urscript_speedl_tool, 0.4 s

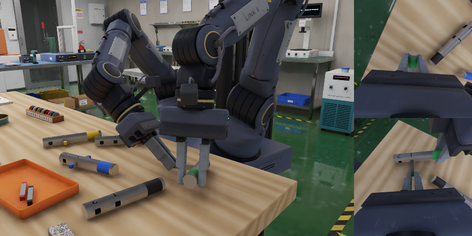R -16 253 563, 64 69 -32, -26 -20 -95, 7. L 24 240 470, -5 98 -20, -97 0 26, 25. Camera 1132, 0 27 96, 100 1 0

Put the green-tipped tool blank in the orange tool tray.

speedl(in_tool([-0.023, 0.000, -0.044, 0.00, 0.00, 0.00]), a=5) # right
rq_move(255) # right
speedl(in_tool([0.000, 0.000, 0.000, 0.00, 0.00, 0.00]), a=5) # left
rq_move(255) # left
